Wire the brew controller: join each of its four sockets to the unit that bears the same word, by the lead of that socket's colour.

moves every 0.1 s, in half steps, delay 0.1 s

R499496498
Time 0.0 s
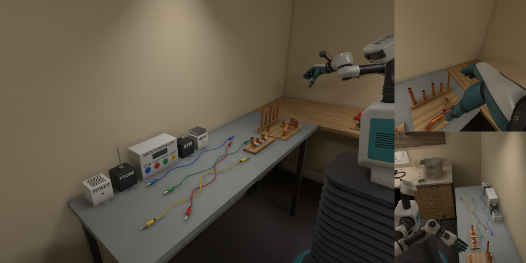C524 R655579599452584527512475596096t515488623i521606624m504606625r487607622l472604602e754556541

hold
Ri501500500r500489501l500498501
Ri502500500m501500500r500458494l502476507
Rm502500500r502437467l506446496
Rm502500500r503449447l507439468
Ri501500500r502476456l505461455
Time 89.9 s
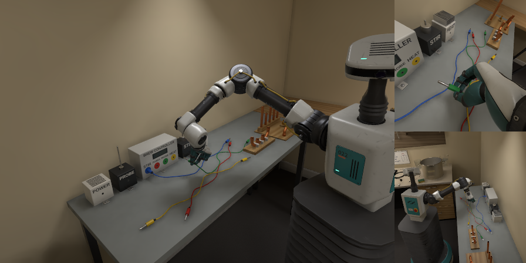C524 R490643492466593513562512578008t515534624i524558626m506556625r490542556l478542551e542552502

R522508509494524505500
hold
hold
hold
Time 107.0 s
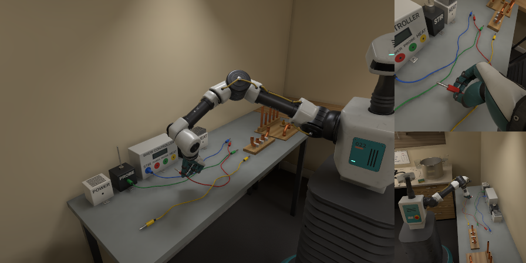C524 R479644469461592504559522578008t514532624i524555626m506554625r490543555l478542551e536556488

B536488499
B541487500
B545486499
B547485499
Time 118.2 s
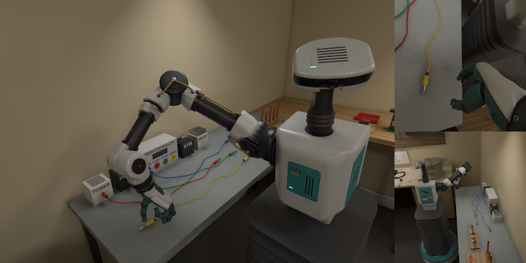C524 R458642402471595490593530519047t515516624i523578625m507578625r490540566l479539559e477550459

R499504468477568493500
R499508468477564493500
R497508474481550494500
R499506483488532497500
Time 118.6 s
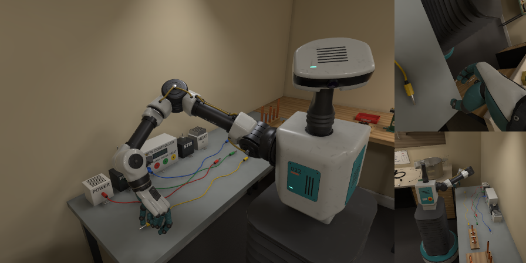C524 R457643396471595489592524469047t515516624i523578625m507578625r490540566l479539559e477560469

R500502492494516498500
hold
hold
hold
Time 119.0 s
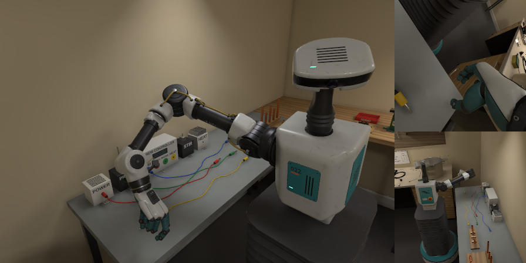C524 R456645393471595488586520454047t515516624i523578625m507578625r490540566l479539559e477564472

hold
hold
R504496501
hold
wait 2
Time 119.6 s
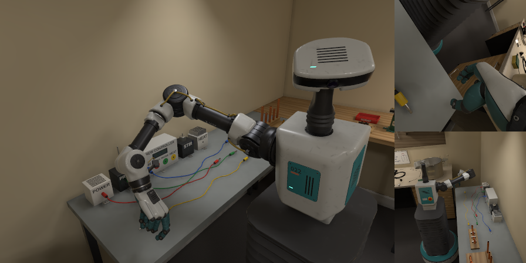C524 R457645393471595488586520454047t515516624i523578625m507578625r490540566l479539559e477564473

B502501496
B507505485
B515509470
B523514455
B529517442
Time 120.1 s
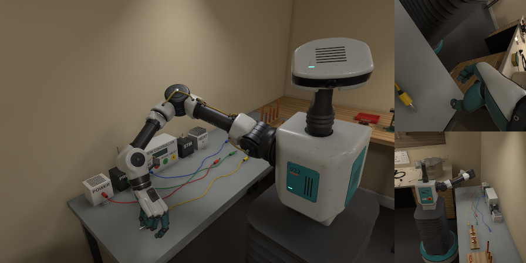C524 R456644396471595489584520450047t515516624i523578625m507578625r490540566l479539559e479564474

B533520434
B536521429
B536520429
B534519433
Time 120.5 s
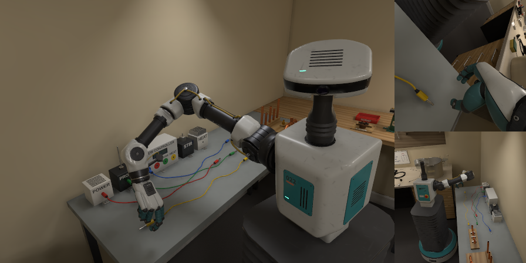C524 R451645405469595495574521436047t515516624i523578625m507578625r490540566l479539559e489564477

R501498502 B530517441
B524514452
B516510467
B509505482
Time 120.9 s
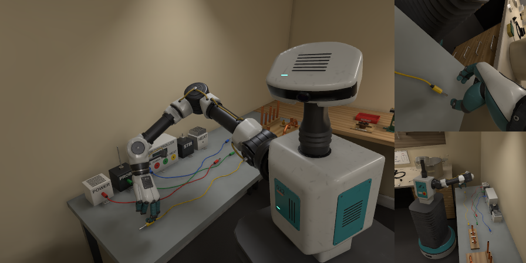C524 R448645415469595501561520424047t515516624i523578625m507578625r490540566l479539559e499565480

hold
hold
hold
hold
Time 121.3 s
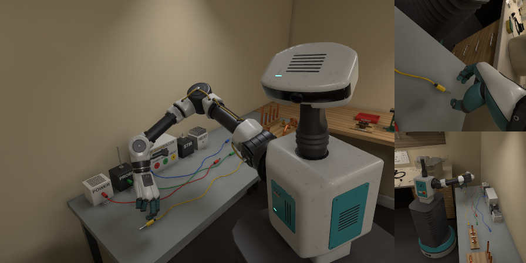C524 R448645417469595501559520422047t515516624i523578625m507578625r490540566l479539559e501565480

hold
hold
hold
hold
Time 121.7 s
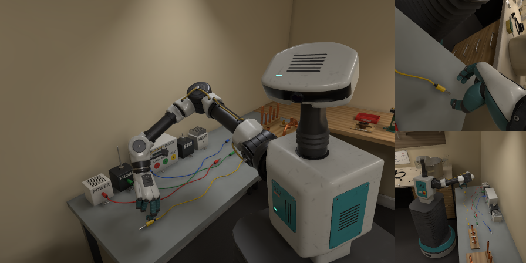C524 R448645417469595501559520422047t515516624i523578625m507578625r490540566l479539559e500564479

R500492508506486500500
R495488517512468501500
R488486526518450501500
R484486533521440500500
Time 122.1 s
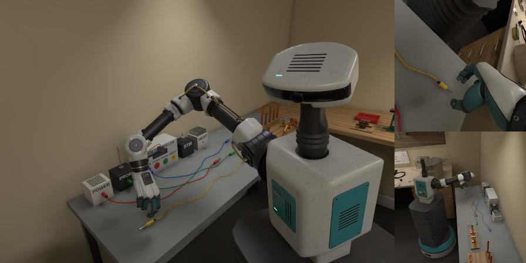C524 R447644419468595502569525432047t515516624i523578625m507578625r490540566l479539559e499561477

R483488537525434499500
R483490537525432499500
R483490537527432500500
R483492537527432500500
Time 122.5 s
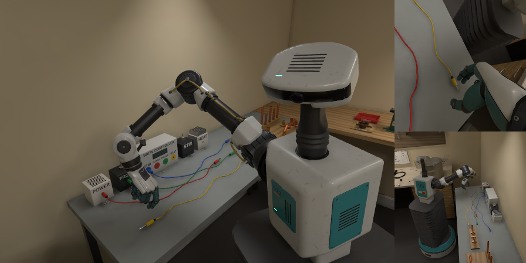C524 R443642427468595503592532476047t515516624i523578625m507578625r490540566l479539559e492550465

R484492535528432498500
R481494536528432498500
R479494536528432498500
R482496534526434497500
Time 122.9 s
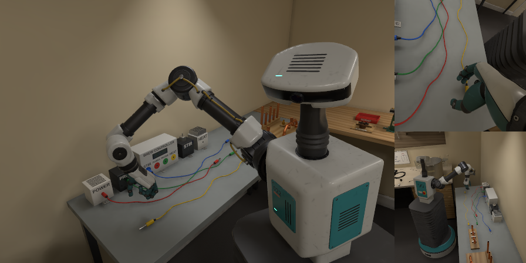C524 R439641435467594505591531528047t515516624i523578625m507578625r490540566l479539559e487544455

R482496534526434497500
R482496534528434498500
R480498534528434498500
R480498534528434498500
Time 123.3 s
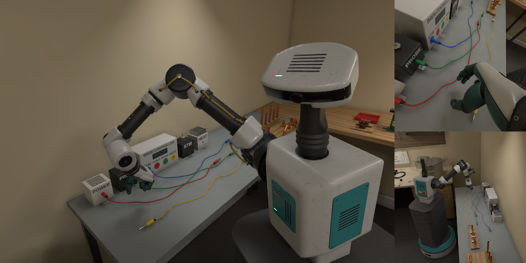C524 R434641442466594507568519571047t515516624i523578625m507578625r490540566l479539559e485542449

R480500534528434496500
R479500536528434496500
R480502534528434496500
R480502534528434498500
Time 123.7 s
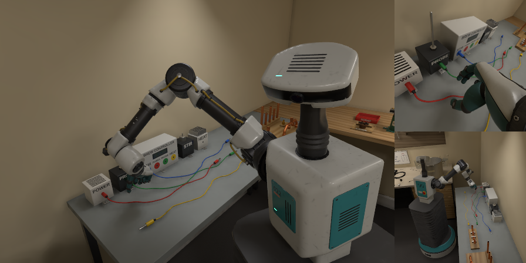C524 R429642450466594509527501596047t515516624i523578625m507578625r490540566l479539559e485541448

R480506534528434496500
R480508532526436495500
R483508524521450498500
R489504516515468500500
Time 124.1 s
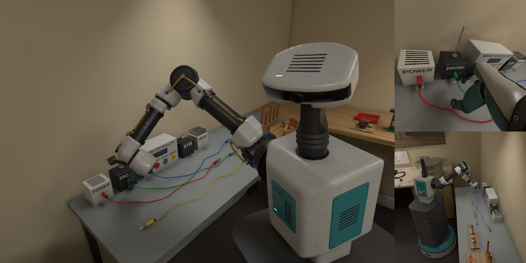C524 R425644456465593510482483597047t515516624i523578625m507578625r490540566l479539559e488544456

R496500505
R500498500502496501500
hold
R502496499500500500500
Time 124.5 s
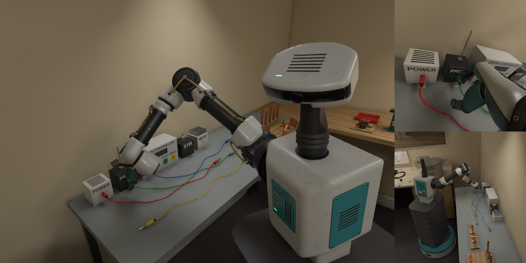C524 R423645458464593510472479594047t515516624i523578625m507578625r490540566l479539559e489547460

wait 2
B497501503
B487503510
B474506521
B460510532
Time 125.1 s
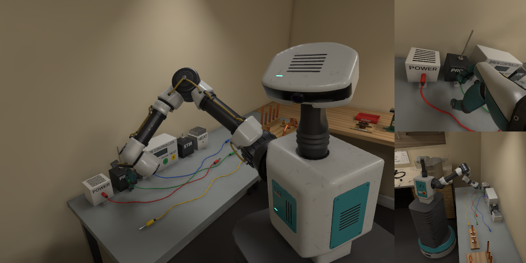C524 R424645456464593510471479593047t515516624i523578625m507578625r490540566l479539559e491547460

B450512540
B443513546
B440514548
R498502501 B440514549
